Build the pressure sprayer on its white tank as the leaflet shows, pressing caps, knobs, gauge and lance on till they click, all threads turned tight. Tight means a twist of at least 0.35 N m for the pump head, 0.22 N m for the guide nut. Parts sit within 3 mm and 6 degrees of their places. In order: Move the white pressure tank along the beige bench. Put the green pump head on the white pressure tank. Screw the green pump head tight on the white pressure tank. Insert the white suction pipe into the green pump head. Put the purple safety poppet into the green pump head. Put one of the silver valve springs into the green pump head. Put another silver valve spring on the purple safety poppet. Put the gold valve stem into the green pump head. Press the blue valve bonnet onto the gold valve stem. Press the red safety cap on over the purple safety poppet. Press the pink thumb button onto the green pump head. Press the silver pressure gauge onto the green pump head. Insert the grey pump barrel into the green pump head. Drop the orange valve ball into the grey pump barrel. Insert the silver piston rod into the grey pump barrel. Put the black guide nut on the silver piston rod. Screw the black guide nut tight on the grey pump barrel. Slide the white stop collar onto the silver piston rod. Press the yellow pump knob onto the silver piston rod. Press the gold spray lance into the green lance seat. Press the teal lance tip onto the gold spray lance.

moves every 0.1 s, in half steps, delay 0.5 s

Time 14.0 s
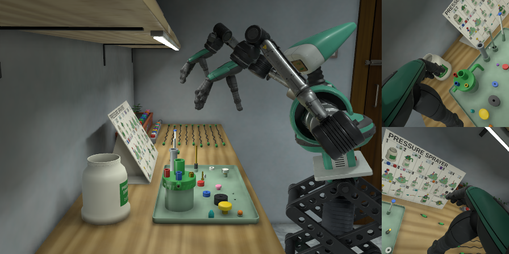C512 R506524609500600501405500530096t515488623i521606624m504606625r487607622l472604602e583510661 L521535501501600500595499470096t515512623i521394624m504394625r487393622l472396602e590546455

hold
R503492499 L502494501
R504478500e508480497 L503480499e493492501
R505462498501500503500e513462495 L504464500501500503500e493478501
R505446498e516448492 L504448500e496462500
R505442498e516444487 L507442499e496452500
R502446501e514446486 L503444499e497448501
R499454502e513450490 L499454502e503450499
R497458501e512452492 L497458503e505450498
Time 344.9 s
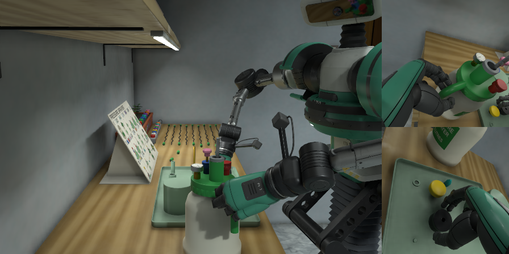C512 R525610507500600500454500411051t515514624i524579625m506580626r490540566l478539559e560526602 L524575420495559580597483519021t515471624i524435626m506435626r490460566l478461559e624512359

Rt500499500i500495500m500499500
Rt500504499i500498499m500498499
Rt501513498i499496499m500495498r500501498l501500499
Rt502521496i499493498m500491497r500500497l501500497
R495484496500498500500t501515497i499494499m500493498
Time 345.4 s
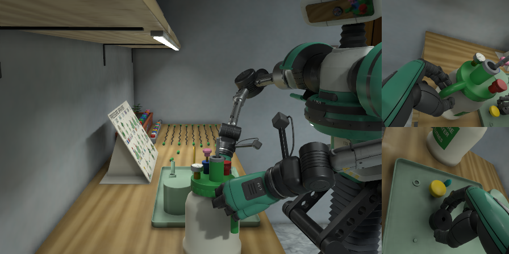C512 R525610507500600500454500411040t515519624i524574626m506574626r490540566l478539559e560526602 L524575420495559580597483519021t515471624i524435626m506435626r490460566l478461559e624512359

R490458487500496500500t501515497i499492499m500492498r500500497l501500497
R482432471500494500500m500491498r500500497
R477416452500492500500t501515497l500500498
R475408436500490500500t501516497r499500497l500500498e450476469
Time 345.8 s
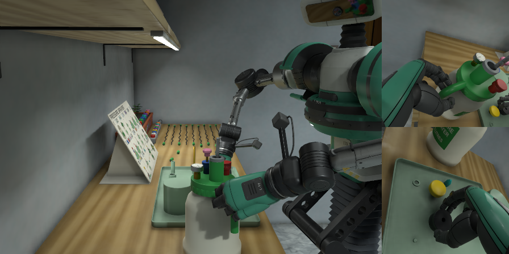C512 R525610507500600500454500411038t515520624i524573625m506573625r490540565l479539558e560526602 L524575420495559580597483519021t515471624i524435626m506435626r490460566l478461559e624512359

R479406429500488500500
R486406427500488500500r500501497l500501498
R495406427498488499500
R500406426498488499500
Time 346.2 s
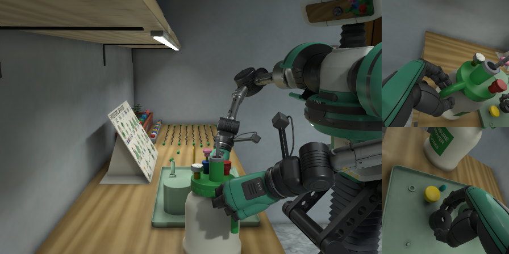C512 R522601503500600500456500410037t515521624i524573626m506572625r491540561l480539555e557524600 L524575420495559580597483519021t515471624i524435626m506435626r490460566l478461559e624512359

R504408428500488500500r500501499l500501499
R504408426500488500500e451464439
R504408426500490500500e455460436
R503408424498490499500r499501499l500501499e459458431
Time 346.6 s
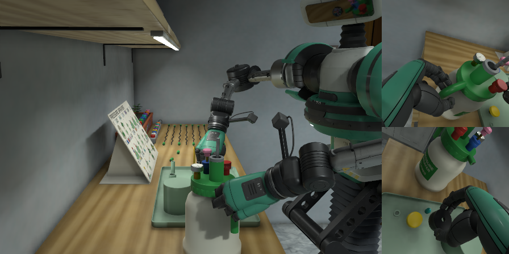C512 R518582489500600500464500407037t515521624i524572626m506572625r490540558l479540553e546519592 L523575420495559580597483519021t515471624i524435626m506435626r490460566l478461559e624512359

R503410424498488499500
R500410422498488499500
R496414420500488500500
R491418416500488500500
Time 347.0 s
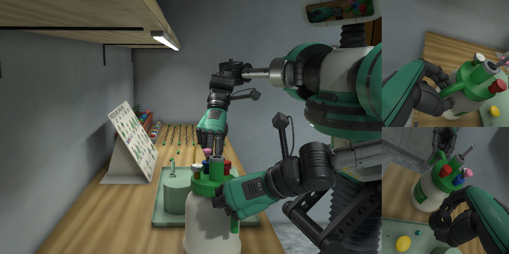C512 R519563474500600500472500404037t515521624i524572626m506572625r490541557l478541551e536512580 L524575420495559580597483519021t515471624i524435626m506435626r490460566l478461559e624512359

R484422413499488502500
R482442423497492501500t501517496i499491498r500501500
R484472444497494501500t501519495i499490498m499491497
R489498469t501521495i499489498m499490497
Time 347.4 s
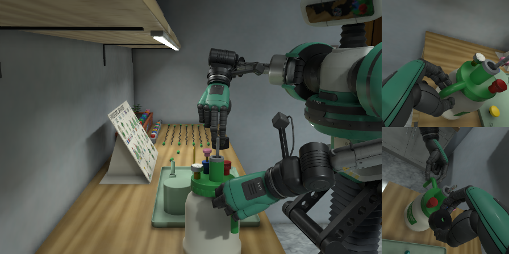C512 R520545458501600500479500402037t515521624i524572626m507572625r490542556l478542551e529505565 L524575420495559580597483519021t515471624i524435626m506435626r490460566l478461559e624512359

R494508489e499496487
R496510498m500489497
R500508500
R500504500t501514497i498493498m501493498r500501499
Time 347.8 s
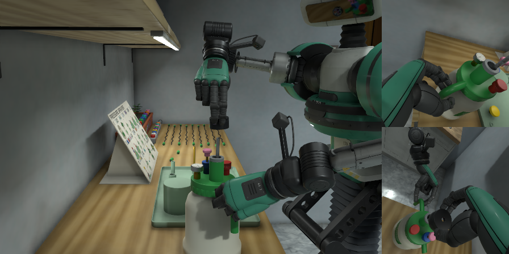C512 R517532443500600500486500401036t515521624i524572626m507572625r490542556l478542551e526500551 L524575420495559580597483519021t515471624i524435626m506435626r490460566l478461559e624512359

hold
hold
hold
Lt500495500i500506500m500506500
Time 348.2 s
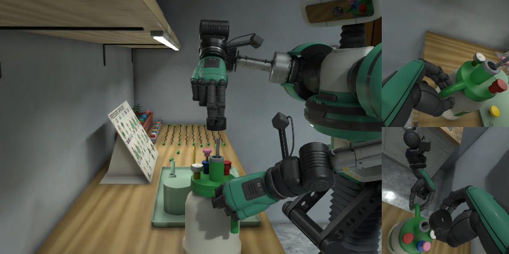C512 R516533439500600500487500401036t515521624i524572626m506572625r490543556l478542551e526500547 L523575420495559580597483519021t515471624i524435626m506435626r490460566l478461559e624512359

hold
Lt500495500i500501500m500503500
Lt500495498i499504498m500503498
Lt502482494i498511497m500509496r500499498l500500498
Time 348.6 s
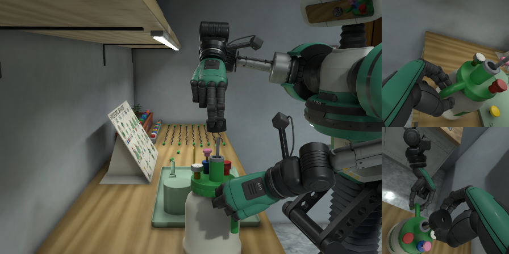C512 R516533439500600500487500401036t515521624i524572625m506572626r490543556l478542550e526500547 L523575420495559580597483519021t515471624i524435626m506435626r490460566l478461559e624512359

Lt503471488i497517494m499515493r500500497l501500497
Lt504468485i497518493m499516492r500500497
Lt504468485m499516492r500500497l501499497
Lt504468485r500500497
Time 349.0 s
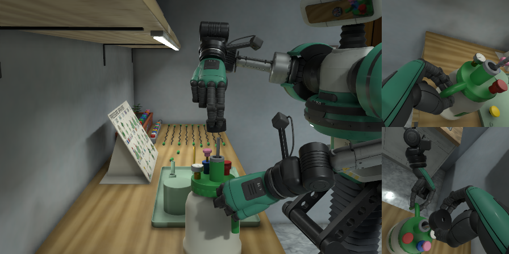C512 R516533439500600500487500401036t515521624i524572625m506572626r490544556l478542550e526500547 L523575420495559580597483519015t515468625i524437626m506439626r490460566l478461559e624512359

Li497517493r500500497l500500498
Lr500500497l500500498
R504502502
R509516510 Lr500499498l500499498
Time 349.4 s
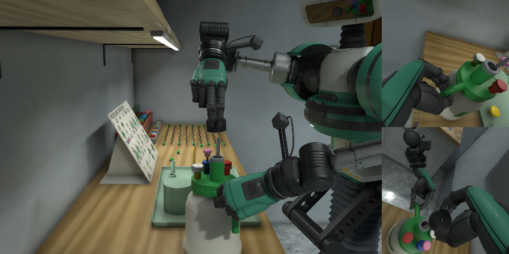C512 R516533439500600500487500401036t515521624i524572625m506572626r490544556l478542550e526500547 L523575420494559580597483519011t515466624i524440625m506441625r490460563l479461557e624512359

R513530516
R511534515
R506530507 Lr500499498l500499499
R502522501
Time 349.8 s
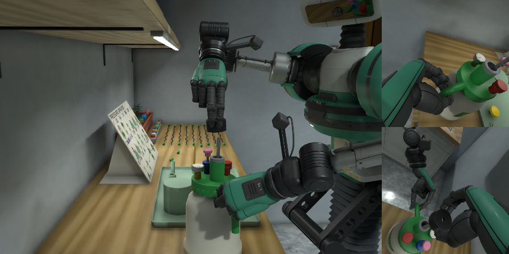C512 R516533439500600499487499401036t515521624i524572625m506572626r490544556l478542550e526500547 L523575420494559580597483519010t515466624i523440625m506441625r490460559l479460553e624512359

R501516498
R500512500 Lr499498499
R500512500
R500514500
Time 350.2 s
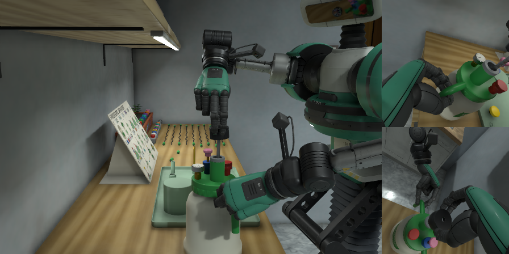C512 R518539442500600499487499401036t515521624i524572625m506572626r490544556l478542550e526503550 L523575420494559580597483519010t515466624i523440625m506441625r490459557l478459552e624512359

R502516501
R502510501
hold
hold
